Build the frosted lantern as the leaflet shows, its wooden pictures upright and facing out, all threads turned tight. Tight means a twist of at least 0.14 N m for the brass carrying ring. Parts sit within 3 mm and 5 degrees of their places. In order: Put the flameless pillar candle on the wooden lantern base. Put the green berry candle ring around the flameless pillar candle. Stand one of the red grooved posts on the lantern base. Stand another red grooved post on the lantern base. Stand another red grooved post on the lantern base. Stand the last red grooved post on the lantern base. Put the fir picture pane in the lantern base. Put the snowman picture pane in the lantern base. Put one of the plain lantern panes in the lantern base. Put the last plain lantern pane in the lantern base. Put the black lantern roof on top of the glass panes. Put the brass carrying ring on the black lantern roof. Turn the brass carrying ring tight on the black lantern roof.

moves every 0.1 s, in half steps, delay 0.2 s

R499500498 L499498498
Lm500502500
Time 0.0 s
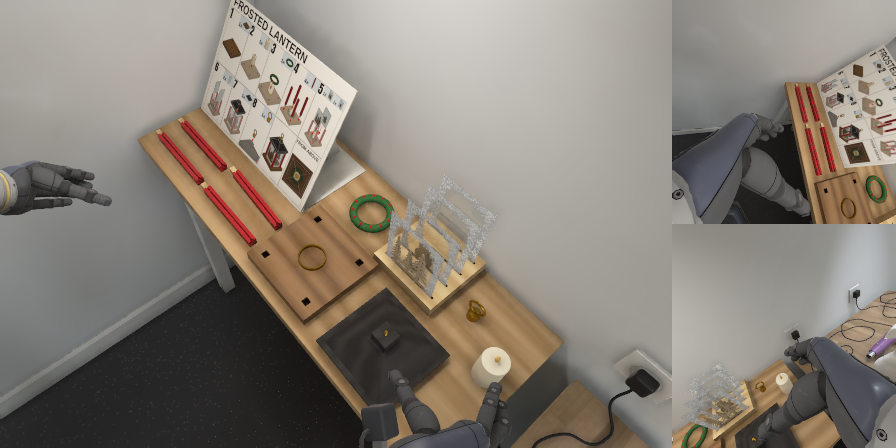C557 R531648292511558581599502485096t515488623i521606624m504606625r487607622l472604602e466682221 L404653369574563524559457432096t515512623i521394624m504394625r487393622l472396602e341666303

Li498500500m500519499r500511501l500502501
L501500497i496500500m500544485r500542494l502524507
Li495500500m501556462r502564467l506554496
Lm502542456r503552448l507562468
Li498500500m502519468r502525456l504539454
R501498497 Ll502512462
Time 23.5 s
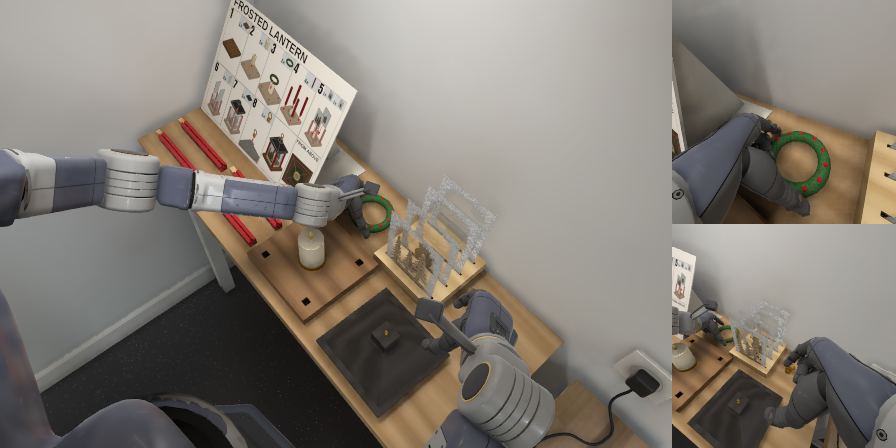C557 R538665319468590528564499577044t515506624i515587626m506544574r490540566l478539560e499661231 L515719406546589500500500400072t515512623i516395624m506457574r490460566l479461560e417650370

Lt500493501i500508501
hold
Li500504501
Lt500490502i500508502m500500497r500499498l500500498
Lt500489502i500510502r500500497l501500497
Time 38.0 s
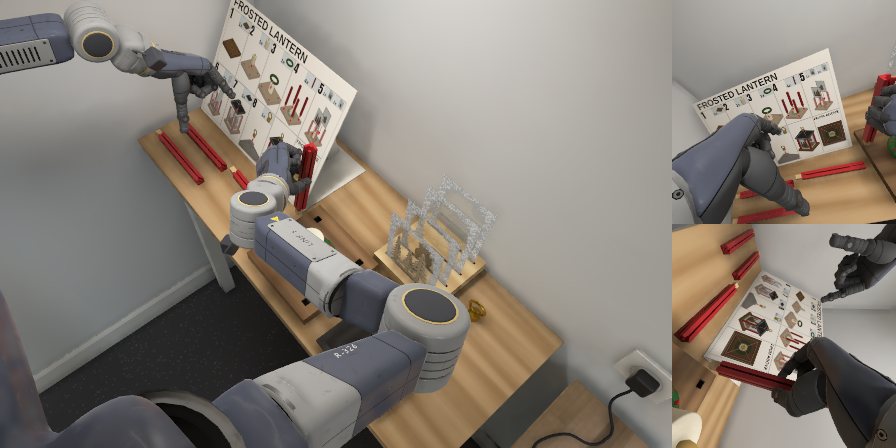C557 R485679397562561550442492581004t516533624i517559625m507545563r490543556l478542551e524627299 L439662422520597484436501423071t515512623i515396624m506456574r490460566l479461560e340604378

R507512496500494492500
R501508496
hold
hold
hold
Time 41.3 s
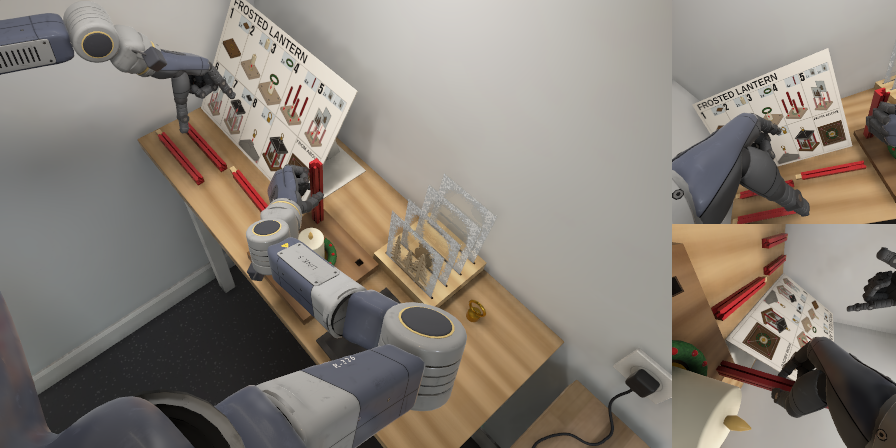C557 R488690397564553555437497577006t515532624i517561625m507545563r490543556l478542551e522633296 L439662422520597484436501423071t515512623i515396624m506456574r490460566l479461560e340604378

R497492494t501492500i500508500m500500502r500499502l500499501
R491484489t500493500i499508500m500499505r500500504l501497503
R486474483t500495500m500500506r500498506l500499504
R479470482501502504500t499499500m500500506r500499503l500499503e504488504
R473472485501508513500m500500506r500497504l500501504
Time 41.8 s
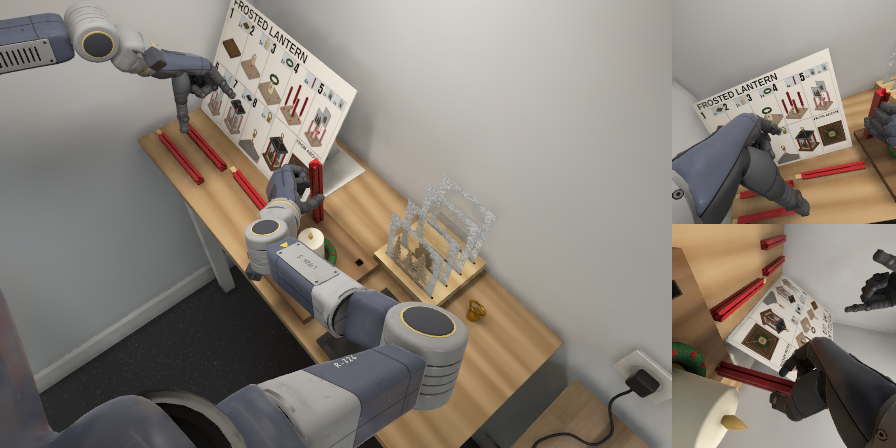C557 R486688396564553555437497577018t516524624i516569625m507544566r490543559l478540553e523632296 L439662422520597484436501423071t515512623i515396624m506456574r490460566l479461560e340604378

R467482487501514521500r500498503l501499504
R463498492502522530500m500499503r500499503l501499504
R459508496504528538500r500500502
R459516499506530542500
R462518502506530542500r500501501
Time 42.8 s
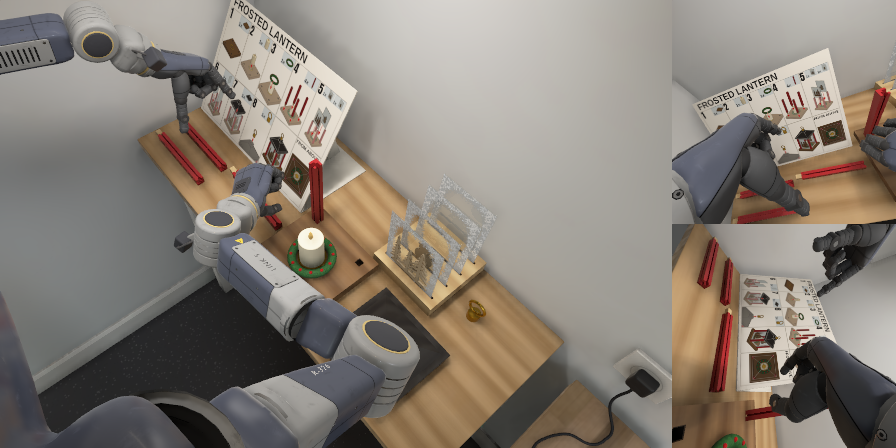C557 R467691394541584536486467593018t515523624i516570625m507543574r490540566l479539559e506648297 L439662422520597484436501423071t515512623i515396624m506456574r490460566l479461560e340604378

R479520513506532545500
R484520516506530545500
R487520518506530542500e473506510
R489520520506530542500e476502513
R492520523504530544500
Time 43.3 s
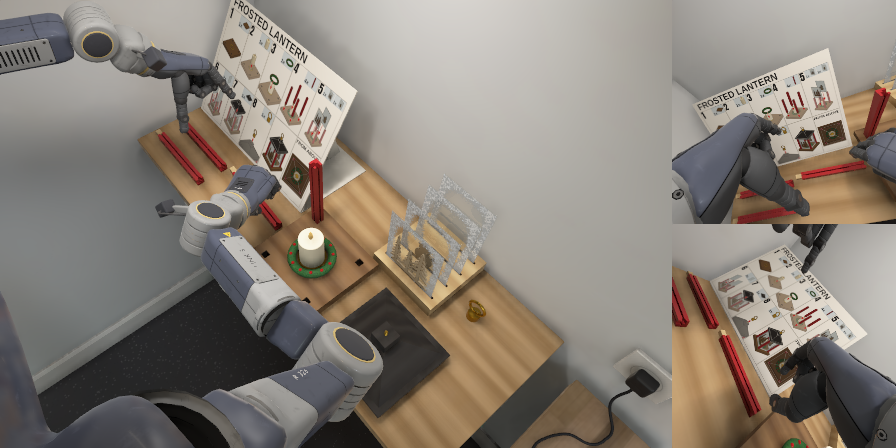C557 R460697398514594532528466590018t515523624i516570625m507543574r490540566l479539559e497652298 L439662422520597484436501423071t515512623i515396624m506456574r490460566l479461560e340604378

R494522523506532545500
R497522525506532545500
R497522525504530544500
R500520525504528541500
R500518523506526537500
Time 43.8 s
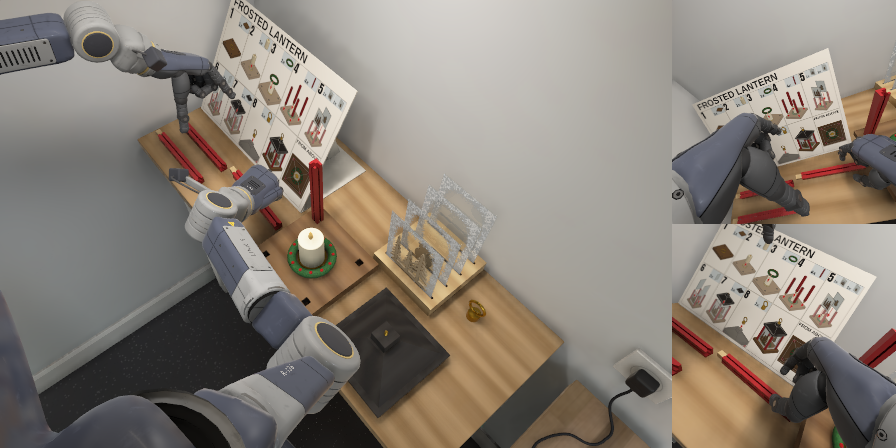C557 R457704405484592536564482574018t515523624i516570625m507543574r490540566l479539559e490653300 L439662422520597484436501423071t515512623i515396624m506456574r490460566l479461560e340604378

R501514518504520527500
R500508511501514518500
R501504504501508510500
R501500499
hold
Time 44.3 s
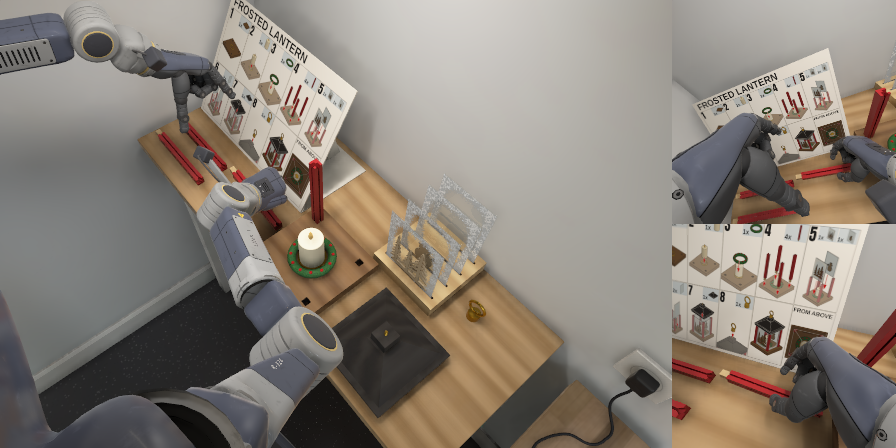C557 R456707411468584543580500560018t515523624i516570625m507543574r490540566l479539559e486652302 L439662422520597484436501423071t515512623i515396624m506456574r490460566l479461560e340604378

R500498497500500500500
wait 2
R500504497
R500514497
R500526497
R501534496
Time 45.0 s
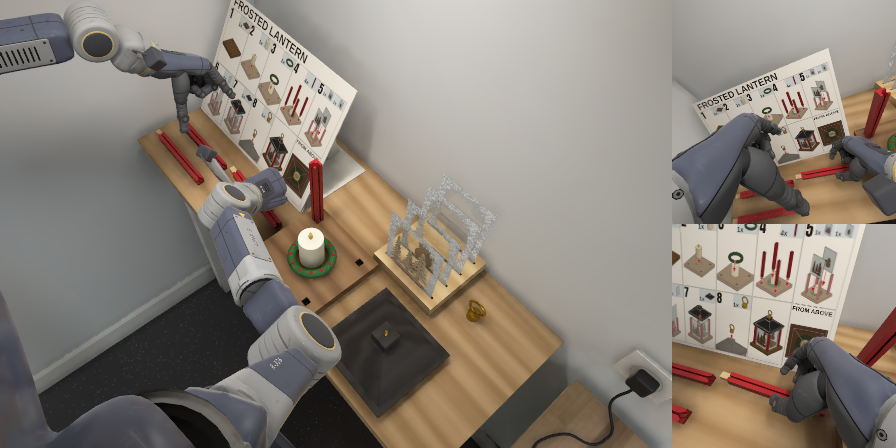C557 R457709411468584544580500560018t515523624i516570625m507543574r490540566l479539559e485652303 L439662422520597484436501423071t515512623i515396624m506456574r490460566l479461560e340604378

R501536496
R500532497
R500522497
R500512497
hold
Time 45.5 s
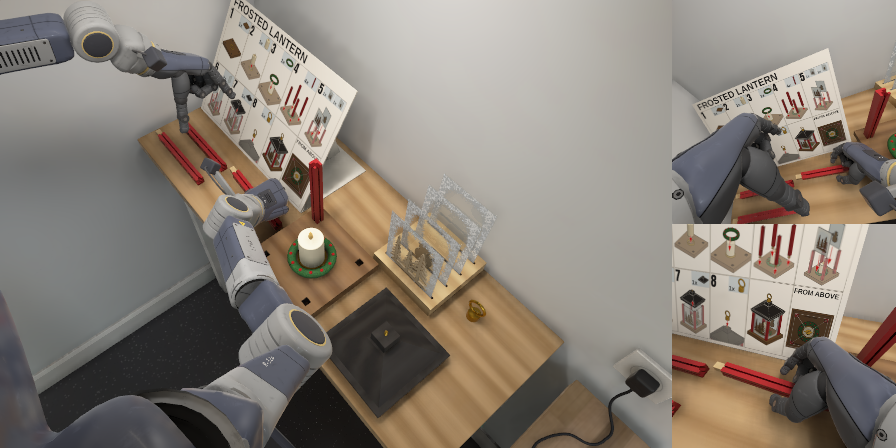C557 R457718411468584544580500560018t515523624i516570625m507543574r490540566l479539559e482652304 L439662422520597484436501423071t515512623i515396624m506456574r490460566l479461560e340604378

hold
R500498497
hold
Rt500503500i499496500
Rt500504500i499495500
Rt500504500i500495500
Rt500504500i500494500
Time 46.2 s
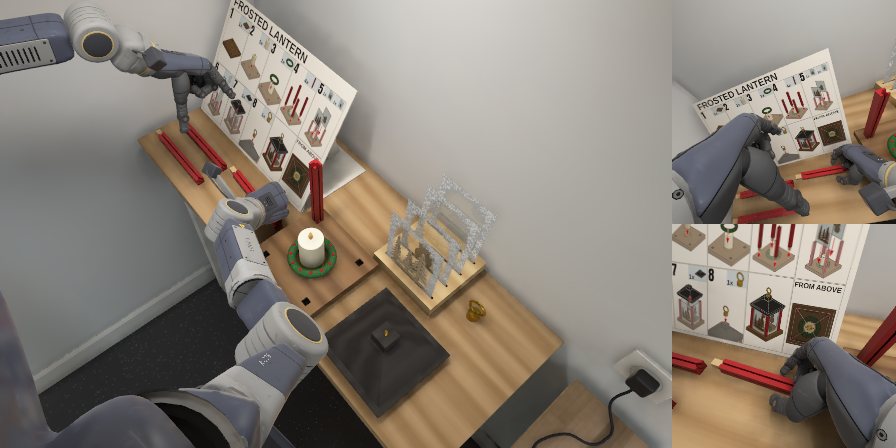C557 R457719411468584544580500560016t515525624i515569626m507543574r490540566l479539559e482652304 L439662422520597484436501423071t515512623i515396624m506456574r490460566l479461560e340604378

Rt500503500i501494500
Rt500503500i500494500
Rt500503500i501494500
Rt500504500i501494500
Rt500505499i501493498
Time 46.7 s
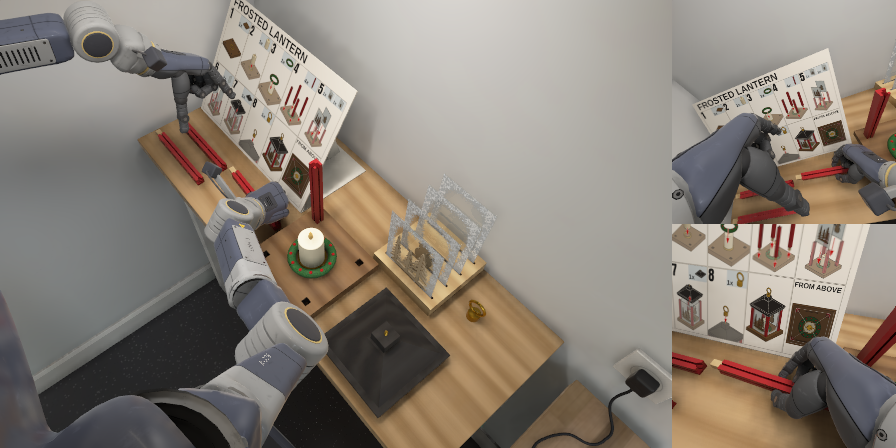C557 R457719411468584544580500560007t515529624i515561626m507543574r490540566l479539559e482652304 L439662422520597484436501423071t515512623i515396624m506456574r490460566l479461560e340604378

Rt502516495i503484493m500500498r500500498l500501498
Rt503526490i505475488m500500497r500500497l501500497
Rt503528489i505475488m500500497l501500497
Rt503528489i505473488m500500497r500500497l501500498
Rm500500497r500500497l500500498
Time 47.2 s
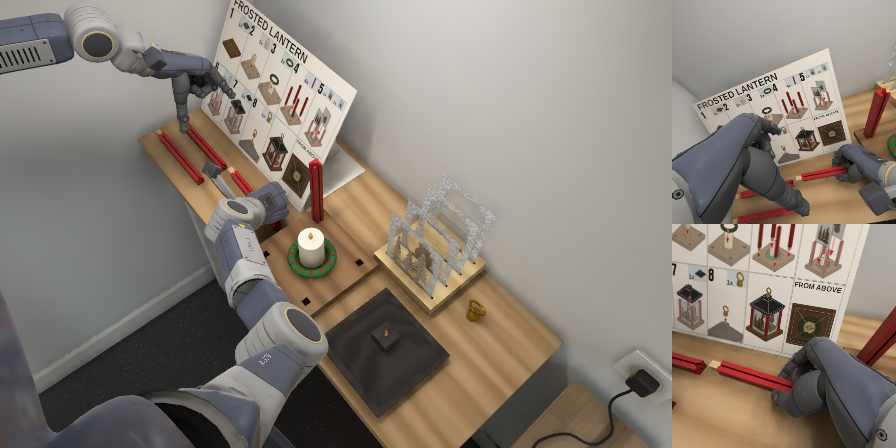C557 R457719411468584544580500560004t515531624i516558625m507543572r490540563l479539557e482652304 L439662422520597484436501423071t515512623i515396624m506456574r490460566l479461560e340604378

R500496497i505473487m500500497l500500498
R500492497m500500497r500500497l500500498
R500484497500498500500
R501472496499494499500m500500497r500501497l500501498e520498497
R503462492497488494500e528496497
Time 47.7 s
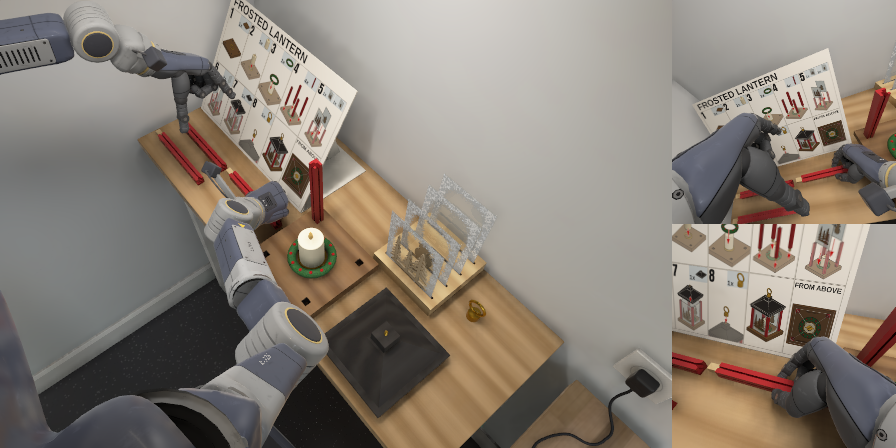C557 R456717411467584543580500560004t515531624i517558626m507543567r490540559l479539554e482652303 L439662422520597484436501423071t515512623i515396624m506456574r490460566l479461560e340604378

R503456489493476490500m500500497l500501498
R504456487490466487500m500501498r499501499
R503456486487458484500
R501458484487454482500
R503460483487452479500t504528489m500501499r500501499l500501499
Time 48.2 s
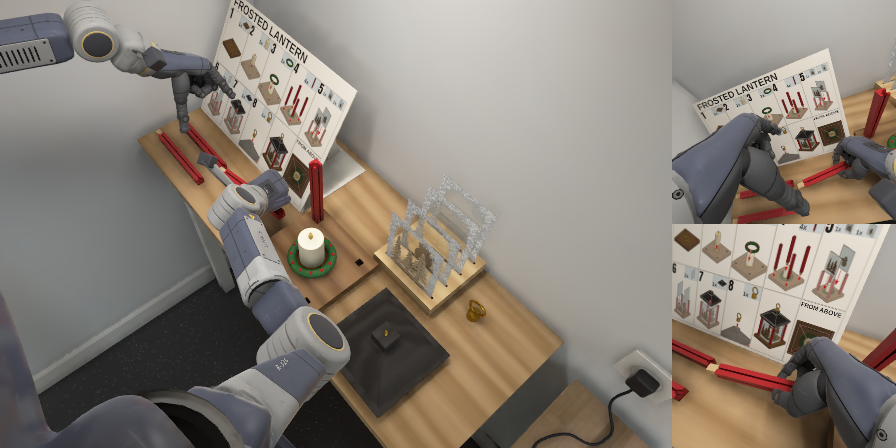C557 R457708408467589531566498575004t515531624i517558626m507544564r490541557l478541552e492651302 L439662422520597484436501423071t515512623i515396624m506456574r490460566l479461560e340604378

R504462482487450479500
R501462482490450479500e537468514
R501464482494452477500e534468514
R501464482496452476500e528470511
R500466480497452477500e524470510
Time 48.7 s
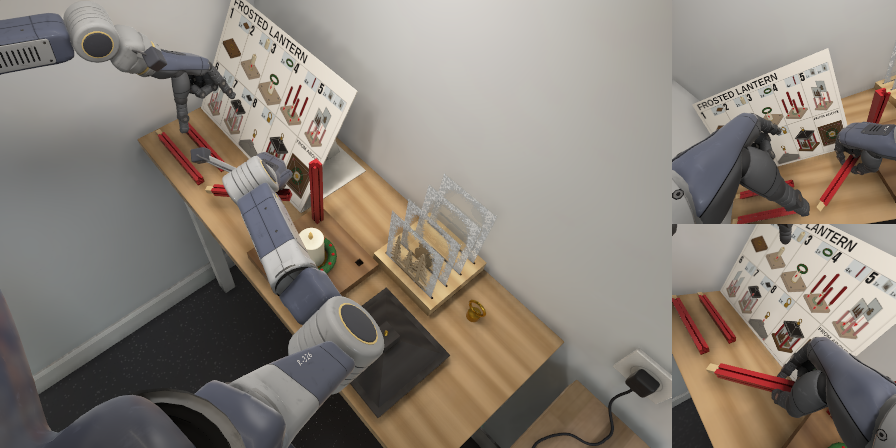C557 R458698404477597508526498597005t515531624i517558626m507545563r490542556l478542551e502644304 L439662422520597484436501423071t515512623i515396624m506456574r490460566l479461560e340604378

R501468479499452476500
R500468477501452476500t505528488i504474487r500501500
R500470477504452476500
R500474477506450477500
R503476477508452477500
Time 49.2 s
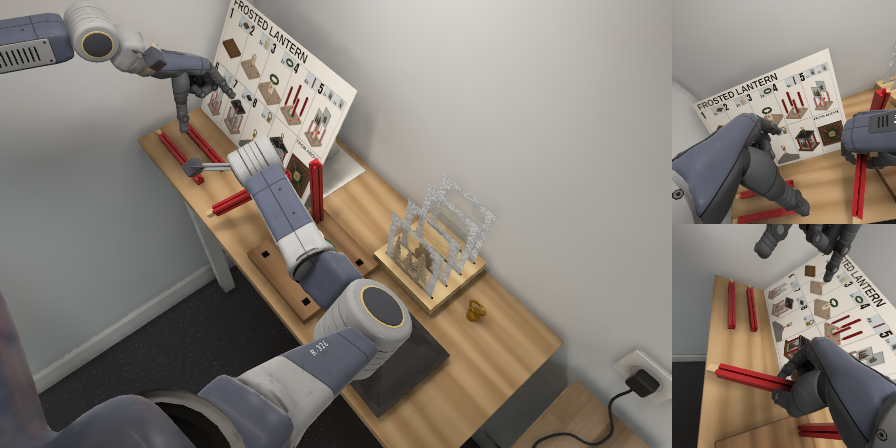C557 R459689398500600502476498597005t515532624i517558626m507545563r490543556l478542551e509637305 L439662422520597484436501423071t515512623i515396624m506456574r490460566l479461560e340604378

R501478476510452479500e527480496
R501478476511452480500e528478494
R503480475513452482500t505526489
R503482475516452482500
R503486475518452484500
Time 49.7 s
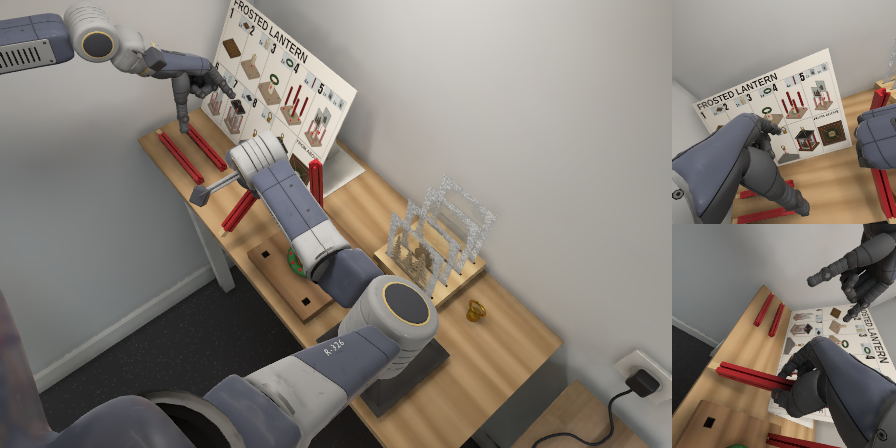C557 R460684393515598513439498579004t516532624i516559626m507545563r490543556l478542551e516633303 L439662422520597484436501423071t515512623i515396624m506456574r490460566l479461560e340604378

R503488475520452486500
R504490473518452487500
R506492475520452489500t502527489e527494473
R506492475521452490500e524498470
R507494473524452493500e520506466
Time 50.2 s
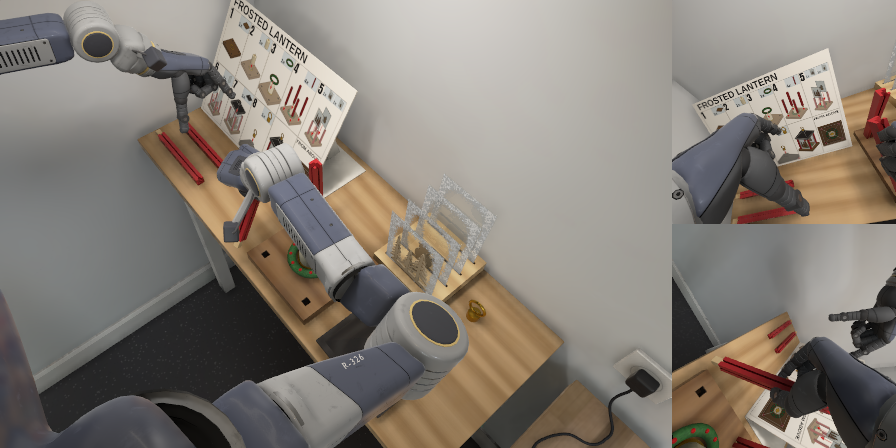C557 R461680388517591538410498544005t518532624i516558626m507545563r490543556l478542551e523632296 L439662422520597484436501423071t515512623i515396624m506456574r490460566l479461560e340604378

R508496475524452496500
R508498475523452497500
R510500476523450497500
R508502477525450500500
R508502477525452503500t501526489i505473487
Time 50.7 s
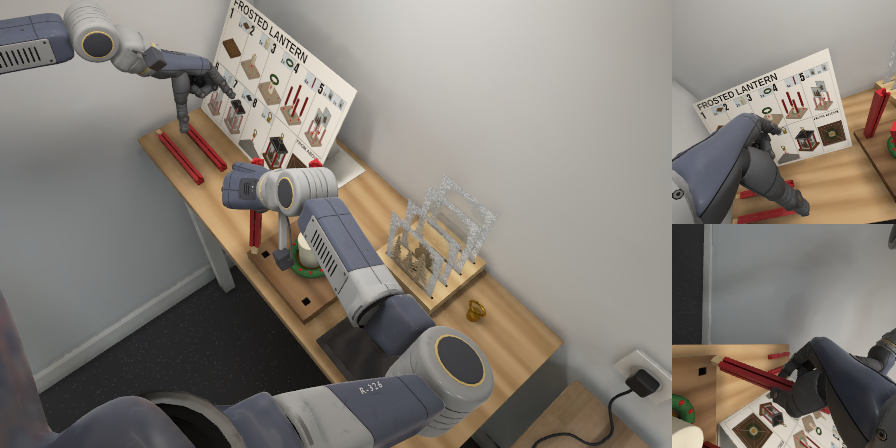C557 R462679382499580560400498501005t518532624i516558626m507545563r490543556l478542551e526636286 L439662422520597484436501423071t515512623i515396624m506456574r490460566l479461560e340604378

R508502477523452506500
R510504479523452508500
R508506480523452508500e489508509
R507508482521456507500e490500518
R508510486517466506500e490498521
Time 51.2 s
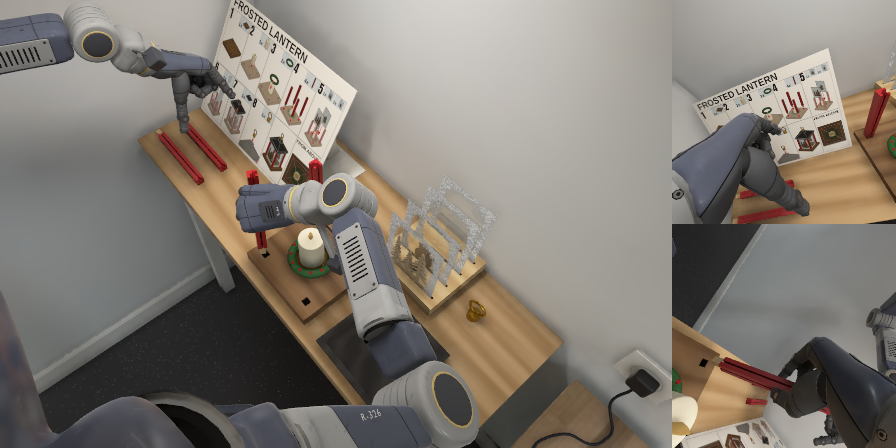C557 R464680377466564569410498457005t517532624i516558625m507545563r490543556l478542551e523643283 L439662422520597484436501423071t515512623i515396624m506456574r490460566l479461560e340604378

R506514489511476506500
R503512492506486503500
R500508494503494500500
R500504497
hold
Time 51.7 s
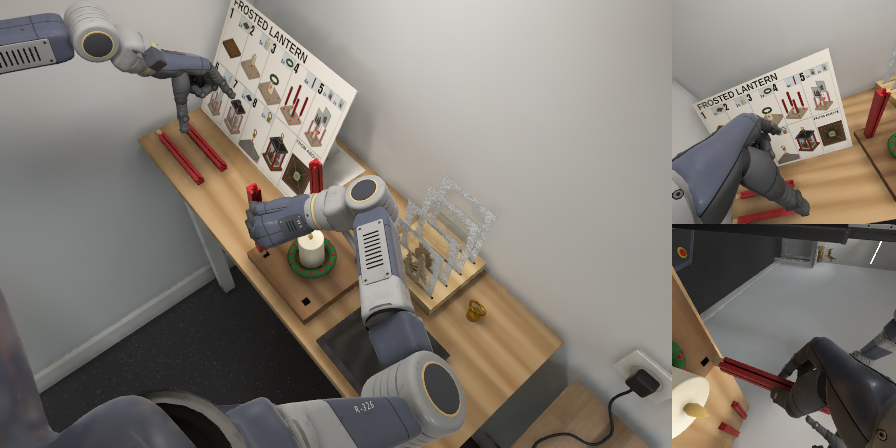C557 R464682374446554565423500436005t517532624i516558625m507545563r490543556l478542551e520643286 L439662422520597484436501423071t515512623i515396624m506456574r490460566l479461560e340604378

Rt500527490
hold
hold
R501502499504494496500
R503504500507488493500
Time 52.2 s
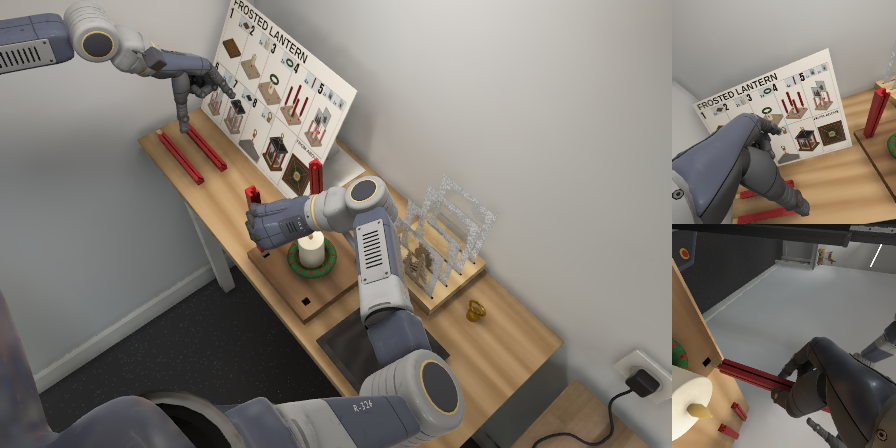C557 R464683375446554565423500436005t515532624i516558625m507545563r490543556l478542551e520643286 L439662422520597484436501423071t515512623i515396624m506456574r490460566l479461560e340604378

R501508499506490494500t504527489
R500508497
R500506497
hold
hold
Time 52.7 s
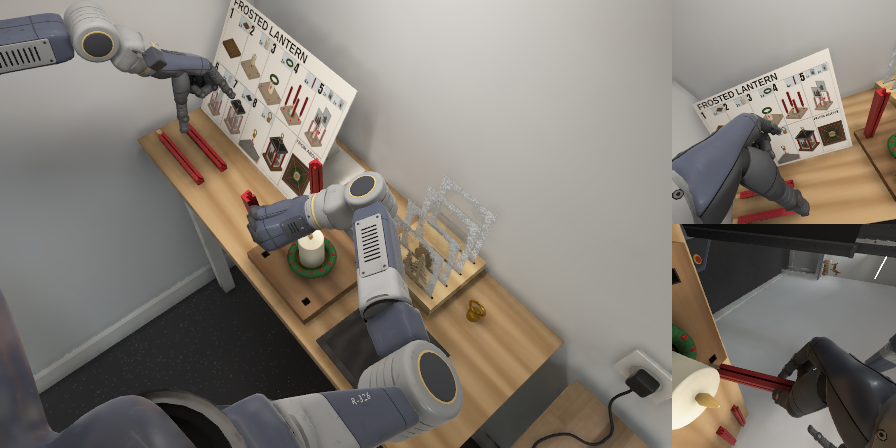C557 R464685375444554563427505431005t514532624i516558625m507545563r490543556l478542551e520642288 L439662423520597484436501423071t515512623i515396624m506456574r490460566l479461560e340604378

hold
R499498496494506506500
R499500496487516513500
R500504494486518514500
R500508494
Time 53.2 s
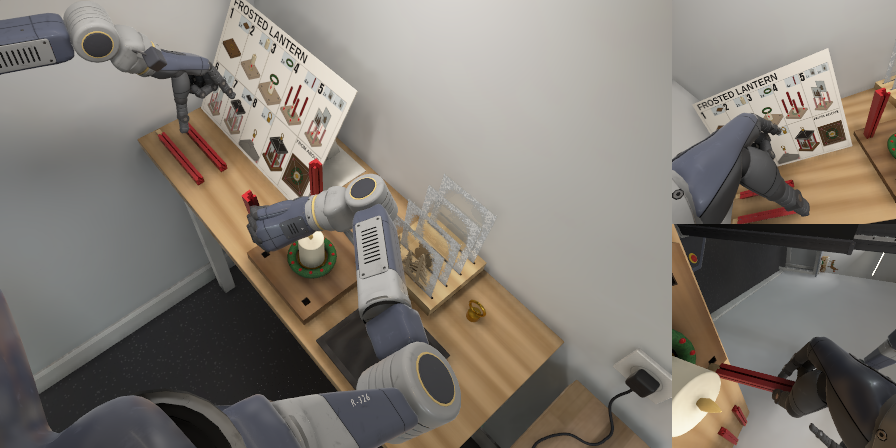C557 R464685375446555564424499436005t514532624i516558625m507545563r490543556l478542551e519644287 L439662422520597484436501423071t515512623i515396624m506456574r490460566l479461560e340604378

R499510496
R500510497
R500510497
R500510497t505527489
R500510497
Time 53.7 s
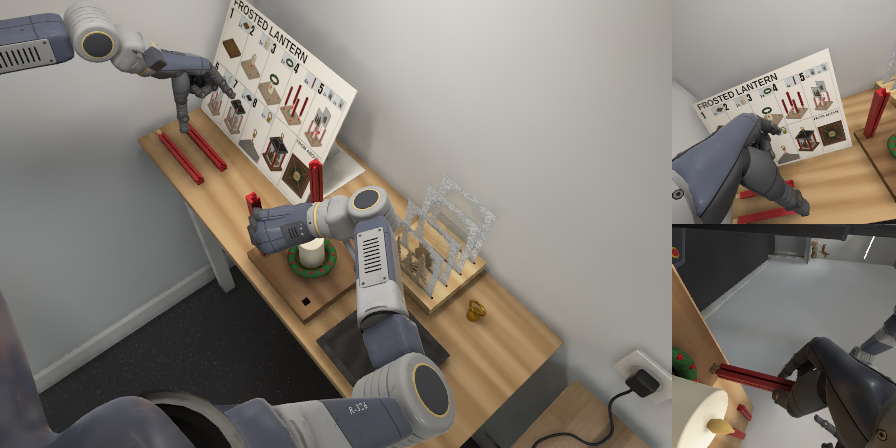C557 R464688375446555564421494439005t514532624i516558625m507545563r490543556l478542551e518646286 L439662422520597484436501423071t515512623i515396624m506456574r490460566l479461560e340604378

R500510497
R500510497e501496504
R500508497
hold
hold
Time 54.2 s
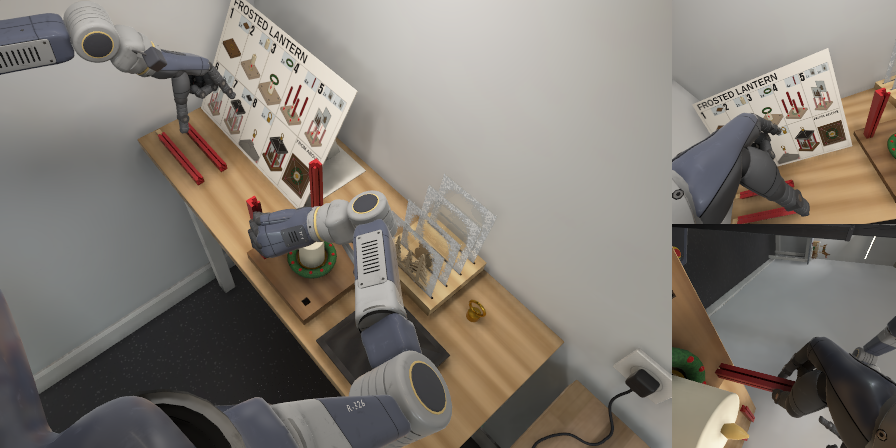C557 R464690375446555564421494439005t514532624i516558625m507545563r490543556l478542551e518646286 L439662422520597484436501423071t515512623i515396624m506456574r490460566l479461560e340604378

R500500497t505521492i504479491 L493508501503500503500t500496501i500504501
Rt501507498i501493498 L486520506507500507500t500489501i500512501
R500498497t500499500i500501500 L476536510516502513500t500489501i500512501
Rt500498500i499502500 L469550511523502517500t500487500i500509499
R503496494t500497500i499503500 L465562513527504521500t500488500i500509499
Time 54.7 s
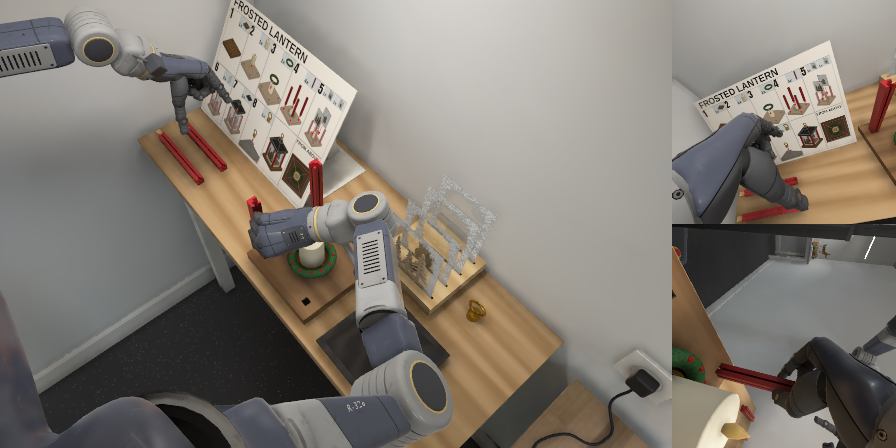C557 R464690375446555564421494439006t514531624i516559626m507545563r490543556l478542551e518646286 L436667424515598489435502424056t515503624i515407626m506456574r490460566l479461560e339605378

R506490491t500496500i499504500 L463566511528506525500t500488500i500511500
R510478484t500492500i499510499m500498503r500498503l500499504 L467566507528508525500t500487500i500513500e503534494
R517466477499502501500t501495500m500499503r500499503l500499503 L473564504530510527500t500489500i500512500
R524460470497510503500i500506500m500499508r500498507l501498506 L477562503530510530500t500490500i500510500
R530460462493518504500r500500504l500499503 L479560504528508531500t500492500i500505500
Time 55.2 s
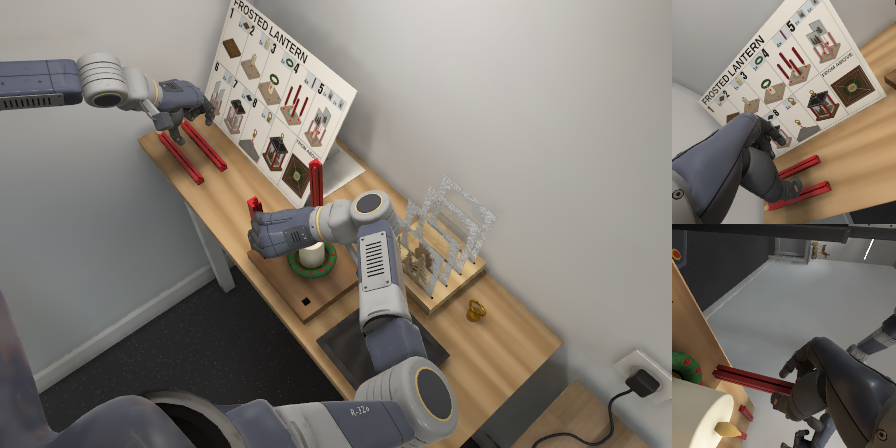C557 R466686372447555564421494439018t514523624i515569625m507544565r490542558l478541553e520646283 L426685429493599515430506429030t515485624i515423625m506456574r490460566l479461560e340614376

R534466457487530504500m499500506r500500504e518512425 L479558507530506532500t500498500i500503500
R537474457483538506500m499500502r500500502l500500502e511514415 L479556507531504534500t500497500
R535480459480544509500m500500502r500500502e500518415 L480554506533502535500i500504499
R531486463477548511500m500500502r500500502e491518418 L480550506534502537500t501493499i501508499m500500497r500500498l500500498
R528490469476548513500r500500502l501500502 L483540506533502532500t500498500i500502500m500500501r500500501l501500500
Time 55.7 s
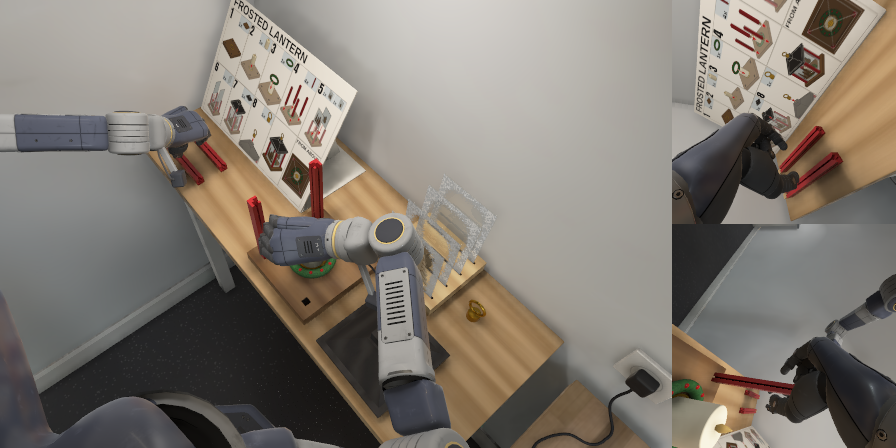C557 R476678362464561570407484467019t515523624i515571626m506543572r490541564l478540558e523649262 L419701432466584541425502434020t515478624i515429625m506457574r490460566l479461560e345630373

R525492474477548514500m500500502r500499501 L489530503530502527500t500501500i499498501m500500501r500500501l500500501e531534500
R524494479479548516500m500500501r500499501 L494520500521502518500l500500501
R525494483477546517500 L499510499514502511500t500502500
R527492484477546520500e490500459
R528490486479546521500
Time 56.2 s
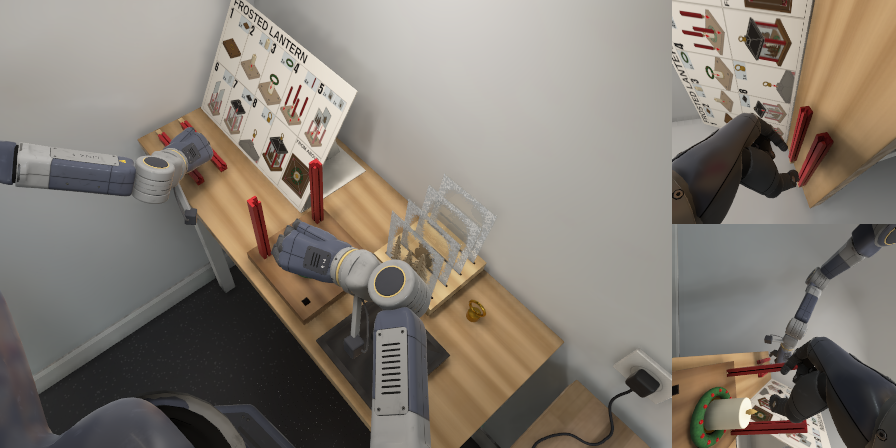C557 R485677356486573567406468515019t515523624i515571626m506543574r490540566l479539559e518653244 L416708433451564559423500436019t515477624i515430626m506457574r490460566l479461560e352639372

R530490487479546521500 L499498499
R532492487479544524500
R535492487480544526500
R537490486482544527500e494494472
R538490482480544528500
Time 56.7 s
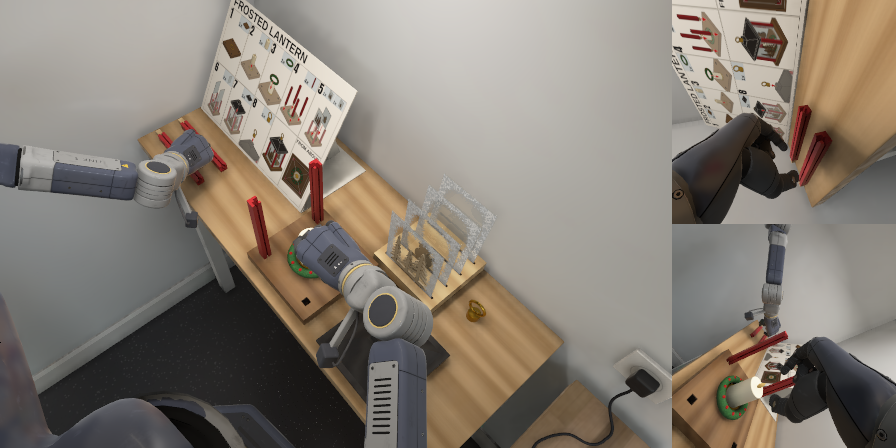C557 R495675352496584554434457562019t515523624i515571626m506543574r490540566l479539559e515653235 L416708433450563559423500436019t515477624i515430626m506457574r490460566l479461560e352639372

R542492480480544528500
R545494477482542530500
R547494473482542530500
R549494470482542530500
R551494466480542531500
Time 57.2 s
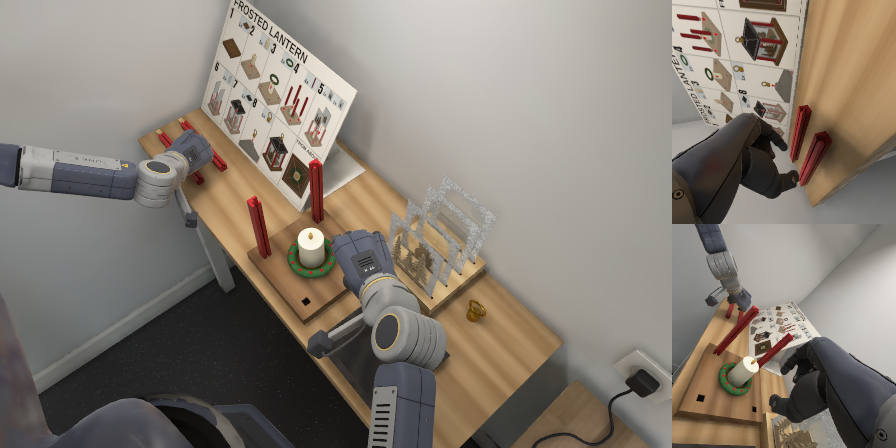C557 R506673346492590542473458586019t515523624i515571626m506543574r490540566l479539559e512652228 L416708433450563559423500436019t515477624i515430626m506457574r490460566l479461560e352639372

R555494462480544531500
R556492457482544530500
R558490453483542528500
R559488449482542527500
R562484446480544528500
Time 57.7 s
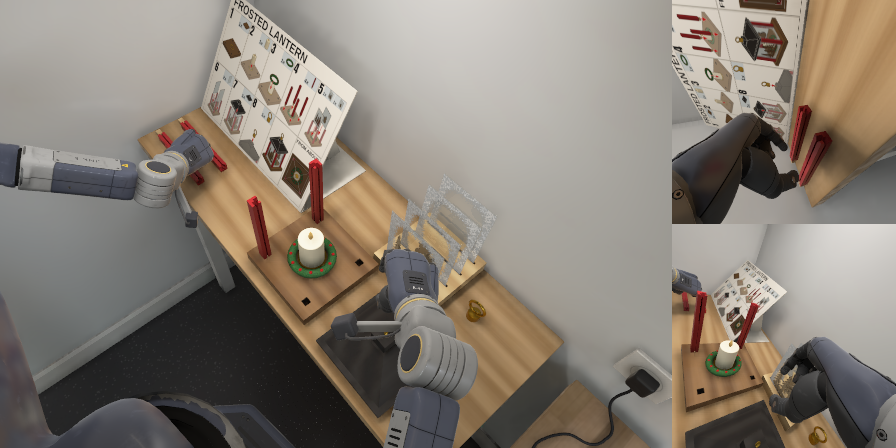C557 R520672336480593532520472594019t515523624i515571626m506543574r490540566l479539559e508652222 L416708433450563559423500436019t515477624i515430626m506457574r490460566l479461560e352639372

R561480445483544528500e510482482
R555478448485540524500
R547478453487536518500
R532482465490526513500
R520488477494516509500
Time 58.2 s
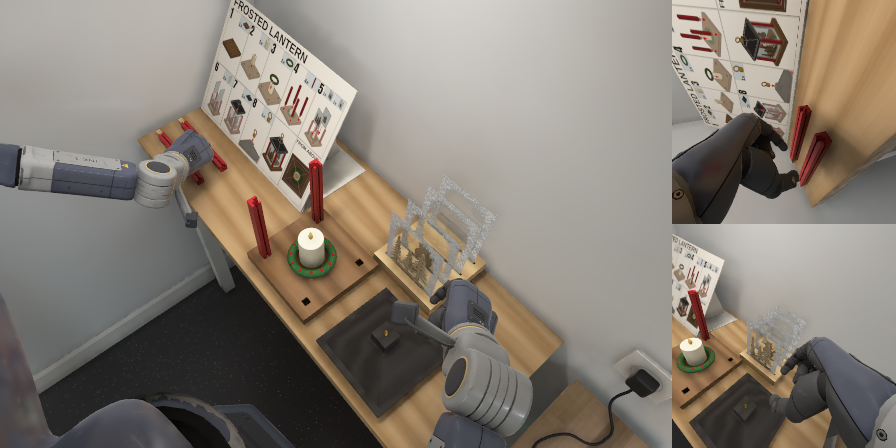C557 R536667322469591528559495581019t515523624i515571626m506543574r490540566l479539559e509649218 L416708433450563559423500436019t515477624i515430626m506457574r490460566l479461560e352639372

R507494490
hold
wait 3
R497500500 L497500500
hold
hold
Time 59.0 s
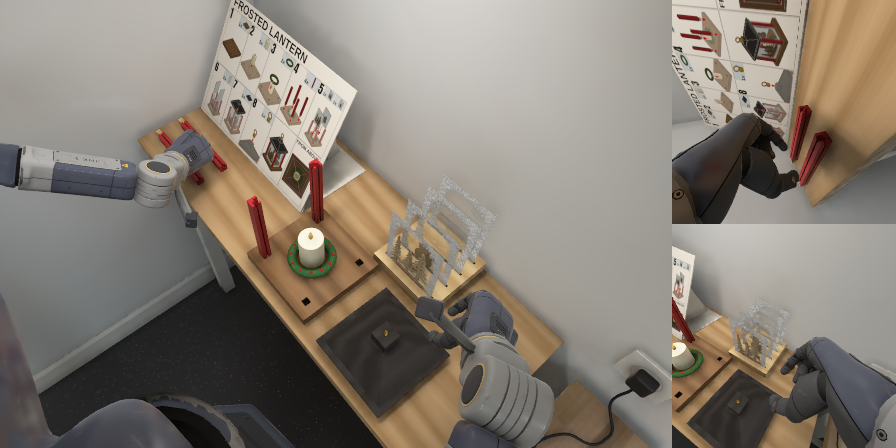C557 R538665319468591528564500576019t515523624i515571626m506543574r490540566l479539559e510648217 L416708433450563559423500436019t515477624i515430626m506457574r490460566l479461560e352639372

hold
L499506499
L499514499
L500526497
L500534497500502500500
L500538497
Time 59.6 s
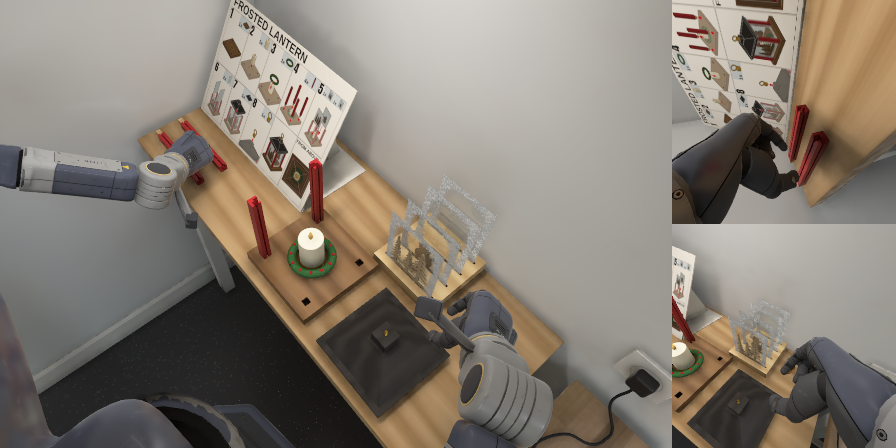C557 R538665319468591528564500577019t515523624i515571626m506543574r490540566l479539559e510648217 L415710434450563559424500436019t515477624i515430626m506457574r490460566l479461560e353640371

L499534499
L499524499
L499512499
hold
L499500499
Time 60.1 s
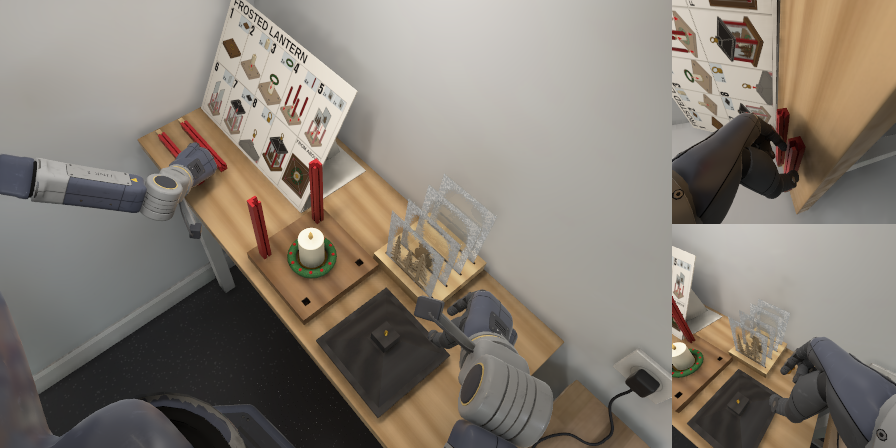C557 R538665319468591528564500576019t515523624i515571626m506543574r490540566l479539559e510648217 L416719433451563560423500436019t515477624i515430626m506457574r490460566l479461560e356644370

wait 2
Lt500495500i500507500
hold
Lt500495500i501507499
Lt500496500i501507499
Lt500496500i501506500
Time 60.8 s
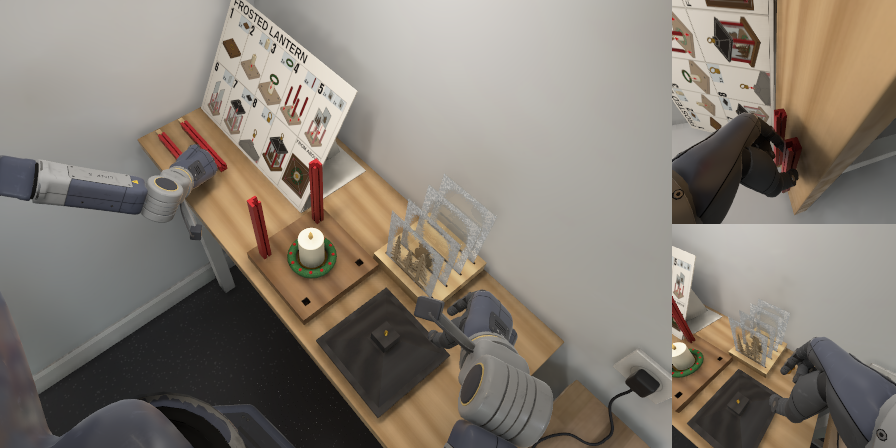C557 R538665319468591528564500576019t515523624i515571626m506543574r490540566l479539559e510648217 L416719433451563560423500436012t515473624i515435626m506457574r490460566l479461560e356644370

Lt500496500i500504500
Lt500499500i499500500
Lt501490497i502510496m500500498r500500498l500500499
Lt502479493i504520492m500500497r500500497l501500497
Lt503473489i505526488
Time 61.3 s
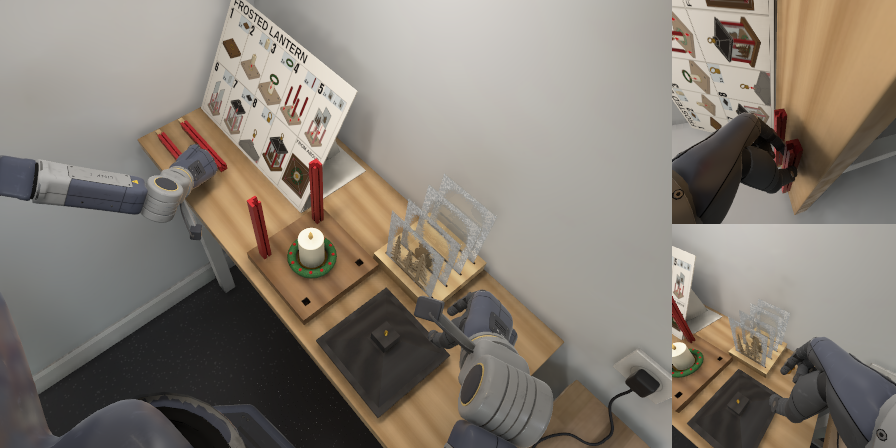C557 R538665319468591528564500576019t515523624i515571626m506543574r490540566l479539559e510648217 L416719433451563560423500436007t515470624i516440625m506456574r490460566l479461560e356644370

Lm500500497r500500497
Lt503474490i504526488m500500497r500500497l501500497
L499496499m500500497
L499490499m500500497r500500497
L500476494499502501500i505526488m500500497r500499497l500500498
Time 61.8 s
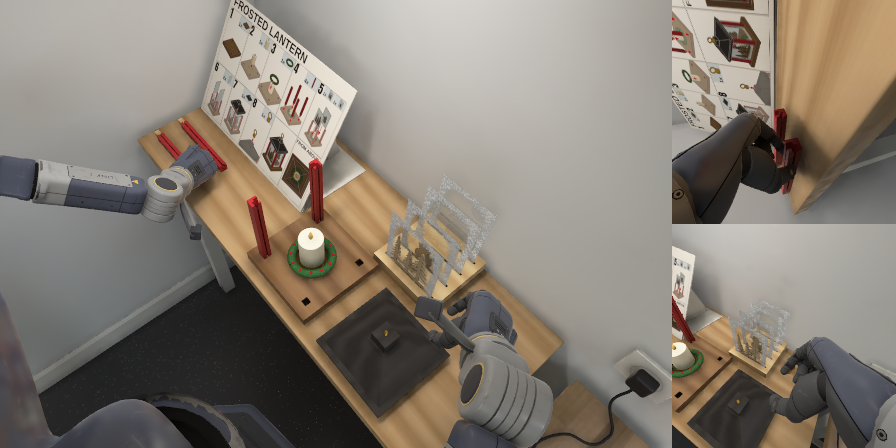C557 R538665319468591528564500576019t515523624i515571626m506543574r490540566l479539559e510648217 L416719433451563560423500436004t515468624i516441625m506456569r490460561l479461555e356644370

L504462484493504501500
L511450466484510501500m500500497r500499497l500499498e475460517
L520440446476518501500e470442524
L524434428467524502500e470428530
L528430415460526503500m500499498r500499499l500499499
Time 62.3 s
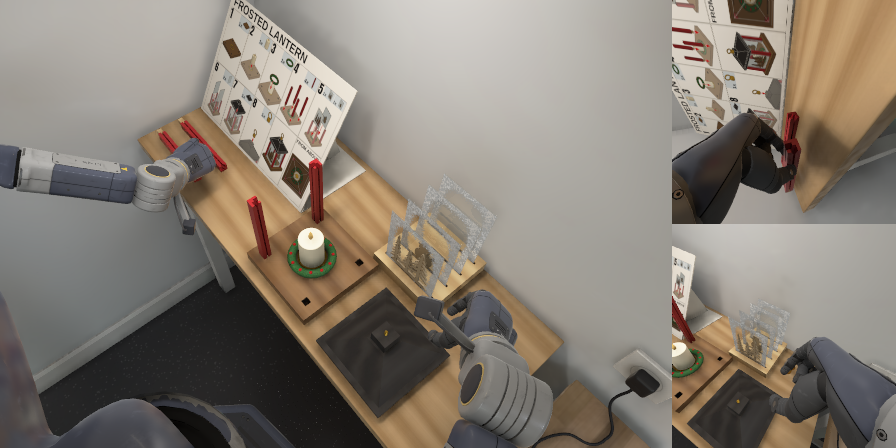C557 R538665319468591528564500577019t515523624i515571626m506543574r490540566l479539559e510648217 L418708426455569556418493443005t515468624i516441625m507456565r490459557l479460552e350635373

L532430408458530506500
L535430408458530506500
R499500499 L534432409456530504500r499499499l500499499
L535434408456530504500
L537434409456530504500e530412538
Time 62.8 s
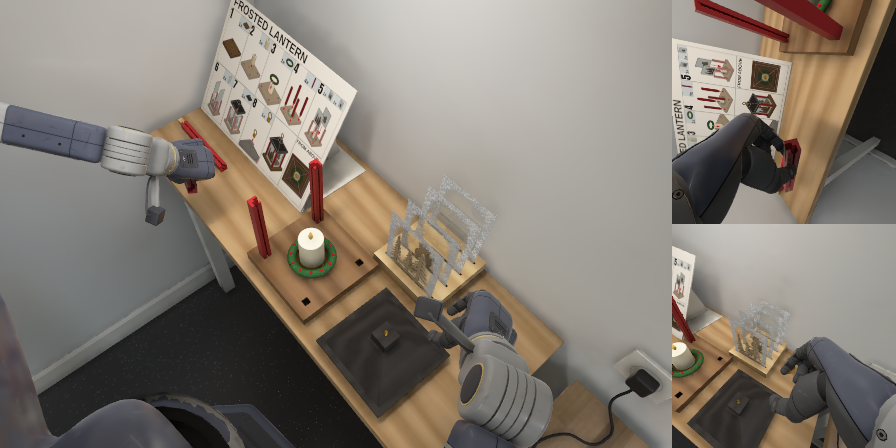C557 R538665319468591528564500577019t515523624i515571626m506543574r490540566l479539559e510648217 L428689400465587535407472477005t515468624i516441625m507455563r490458556l478459551e348612383

L538436411455530503500e535422532
L541436414456530502500
L544440416458530503500
L546444419456530504500
L551448421456530504500
